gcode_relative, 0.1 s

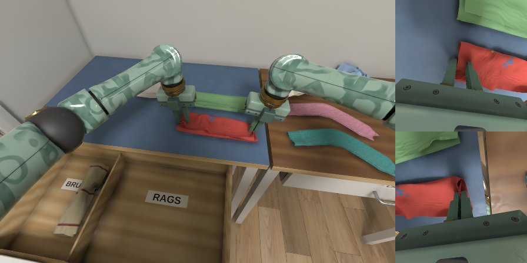R 596 -139 802, 1 14 -99, -9 -99 -14, 3. L 625 95 795, -1 -14 -99, -8 -99 14, 20. Base. Head 5 50. Camera 199 7 1242, 64 6 -77, 9 -100 0

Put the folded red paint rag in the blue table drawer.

T1 G91 G1 X0.0 Y0.0 Z0.0 A0.0 B0.0 C0.0 S3.7
T2 G91 G1 X0.5 Y-0.2 Z-0.3 A0.0 B0.0 C0.1 S15.6
